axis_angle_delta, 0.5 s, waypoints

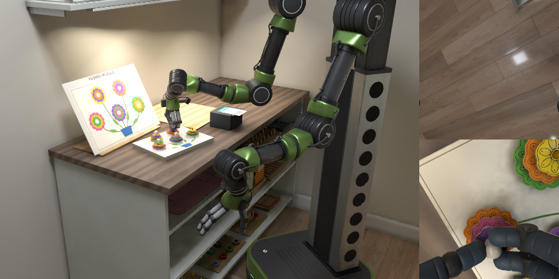R 525 -352 846, 0 1 -100, -13 99 1, 3, tips 0 -10 129, 12 8 130, -12 10 131. L 565 326 765, 32 -11 -94, -95 -7 -31, 126, tips 0 75 145, 12 -74 147, -12 -74 147. Base. Camera 1011 1373 1538, -33 -86 -39, -94 35 1

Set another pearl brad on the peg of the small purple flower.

right position: 0.0 -0.1 0.8; rotation: -1.00 -0.05 0.00 0.7; gripper: 1.0; thumb: 0.0 -0.4 0.0; index: 0.0 0.4 0.1; middle: 0.0 0.4 0.0
left position: 0.0 0.0 0.0
base: 0.0 0.0 0.0
